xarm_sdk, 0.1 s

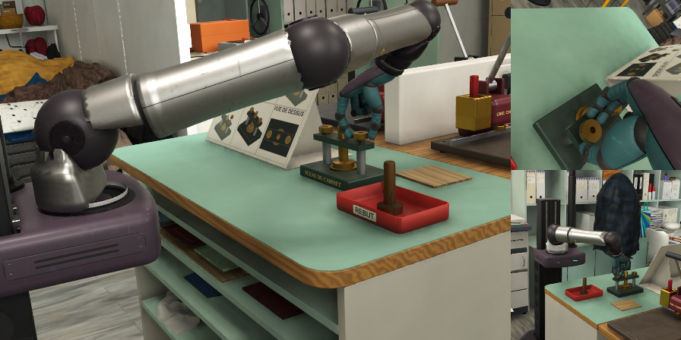R 612 120 111, 1 0 -100, -51 86 -1, 31, tips 15 23 124, 24 70 125, 6 70 126, -10 40 66, -22 39 60. Camera -53 -908 382, 38 89 -27, 91 -41 -7
arm.set_servo_cartesian([612.5, 119.6, 111.0, -179.7, 0.3, -149.3])
arm.set_gripper_position(279)
arm.move_thumb(15.1, 23.4, 124.4)
arm.move_index(23.9, 69.8, 125.3)
arm.move_middle(6.2, 70.0, 125.7)
arm.move_ring(-9.7, 40.0, 65.6)
arm.move_little(-21.6, 38.8, 59.8)

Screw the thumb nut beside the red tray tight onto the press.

arm.set_servo_cartesian([611.6, 119.0, 110.2, -179.7, 0.3, -149.8])
arm.set_gripper_position(238)
arm.move_thumb(15.1, 27.4, 124.4)
arm.move_index(23.9, 66.8, 125.3)
arm.move_middle(6.3, 66.0, 125.7)
arm.move_ring(-9.7, 40.0, 65.1)
arm.move_little(-21.4, 38.8, 60.0)
